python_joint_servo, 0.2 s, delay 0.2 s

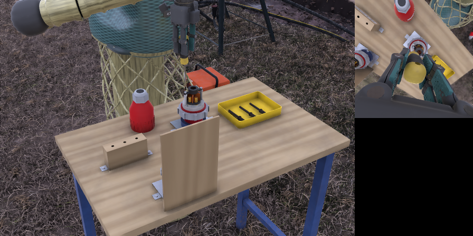R joints 100 54 98 119 -76 -102 -133, 610 -201 326, -2 0 -100, -35 94 1, 31. Torso joints 728. Base. Camera 1723 -943 913, -71 45 -54, 55 84 -2
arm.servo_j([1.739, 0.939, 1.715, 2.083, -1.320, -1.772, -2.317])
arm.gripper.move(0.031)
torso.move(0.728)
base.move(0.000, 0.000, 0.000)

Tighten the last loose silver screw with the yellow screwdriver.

arm.servo_j([1.770, 0.946, 1.652, 2.092, -1.322, -1.731, -2.297])
arm.gripper.move(0.022)
torso.move(0.729)
